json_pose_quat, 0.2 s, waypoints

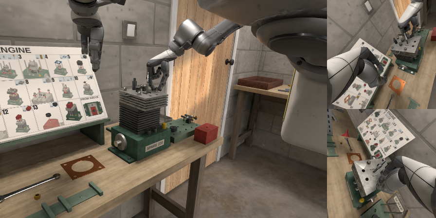R 610 -70 259, 0 0 -100, 80 60 0, 1, tips 17 39 134, 17 63 135, 7 49 68, -12 47 60. L 595 193 352, 0 0 -100, -82 58 0, 11, tips 15 -31 134, 17 -70 136, 6 -47 80, -11 -43 71. Base. Camera 42 512 422, 64 -71 -29, -73 -68 6
{"right": {"position": [0.610, -0.070, 0.259], "rotation": [0.001, 0.447, 0.894, 0.000], "gripper": 0.001, "thumb": [0.017, 0.039, 0.134], "index": [0.017, 0.063, 0.135], "middle": [0.007, 0.049, 0.068], "ring": [-0.012, 0.047, 0.060]}, "left": {"position": [0.595, 0.193, 0.352], "rotation": [0.001, 0.461, -0.887, -0.002], "gripper": 0.011, "thumb": [0.015, -0.031, 0.134], "index": [0.017, -0.070, 0.136], "middle": [0.006, -0.047, 0.080], "ring": [-0.011, -0.043, 0.071]}, "base": [0.000, 0.000, 0.000]}

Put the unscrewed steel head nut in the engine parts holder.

{"right": {"position": [0.610, -0.070, 0.260], "rotation": [0.000, 0.308, 0.951, 0.002], "gripper": 0.000, "thumb": [0.017, 0.050, 0.131], "index": [0.019, 0.052, 0.132], "ring": [-0.012, 0.046, 0.060]}, "left": {"thumb": [0.016, -0.031, 0.135], "index": [0.017, -0.069, 0.136], "middle": [0.007, -0.047, 0.079]}, "base": [0.000, 0.000, -0.001]}
